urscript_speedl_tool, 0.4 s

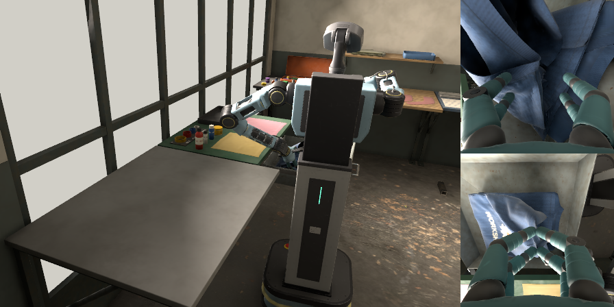R 499 676 1806, 0 100 0, -38 0 -93, 0, tips 19 -8 129, 19 6 128, -19 6 128, -19 -8 129. L 389 830 1808, 55 62 56, 2 66 -75, 78, tips 19 47 131, 19 -47 131, -19 -46 131, -19 47 131. Base. Camera 1512, 1 40 91, 100 -3 0

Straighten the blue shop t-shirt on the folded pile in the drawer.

speedl(in_tool([-0.002, -0.002, -0.004, 0.01, 0.01, 0.01]), a=5) # right
rq_move(255) # right
set_thumb([0.000, 0.000, 0.000]) # right
set_index([0.000, 0.000, 0.000]) # right
set_middle([0.000, 0.000, 0.000]) # right
set_ring([0.000, 0.000, 0.000]) # right
speedl(in_tool([0.000, -0.013, -0.001, 0.04, -0.01, -0.01]), a=5) # left
rq_move(51) # left
set_thumb([0.000, 0.011, 0.000]) # left
set_index([0.000, -0.012, 0.000]) # left
set_middle([0.000, -0.012, 0.000]) # left
set_ring([0.000, 0.012, 0.000]) # left
set_base([0.000, 0.000, 0.000])
